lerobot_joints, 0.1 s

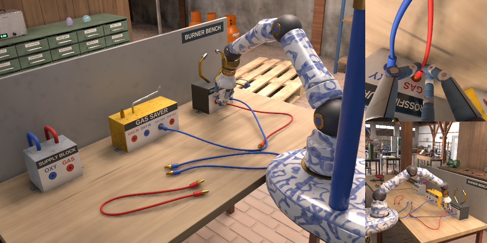R joints 23 45 12 77 -4 45 -102, 658 -145 58, 25 3 -97, 1 100 3, 5, tips 0 -19 147, 3 -2 147, 2 8 147. Torso joints 487. Base. Camera -431 976 743, 70 -57 -44, -65 -75 -6
{"j1.pos": 23.1, "j2.pos": 45.2, "j3.pos": 11.9, "j4.pos": 77.1, "j5.pos": -4.5, "j6.pos": 45.0, "j7.pos": -102.4, "grip.pos": 4, "thumb_x.pos": 0.0, "thumb_y.pos": -19.4, "thumb_z.pos": 146.5, "index_x.pos": 3.1, "index_y.pos": -2.3, "index_z.pos": 147.3, "middle_x.pos": 2.5, "middle_y.pos": 8.4, "middle_z.pos": 147.1, "t1.pos": 487.3, "forward.pos": 0.0, "left.pos": 0.0, "turn_left.pos": 0.0}

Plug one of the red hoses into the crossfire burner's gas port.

{"j1.pos": 23.4, "j2.pos": 44.7, "j3.pos": 12.0, "j4.pos": 77.9, "j5.pos": -4.4, "j6.pos": 44.6, "j7.pos": -102.5, "grip.pos": 18, "thumb_x.pos": 0.0, "thumb_y.pos": 3.0, "thumb_z.pos": 135.0, "index_x.pos": -25.8, "index_y.pos": -15.1, "index_z.pos": 122.4, "middle_x.pos": 25.8, "middle_y.pos": -15.0, "middle_z.pos": 122.8, "t1.pos": 487.4, "forward.pos": -0.3, "left.pos": 0.0, "turn_left.pos": 0.0}
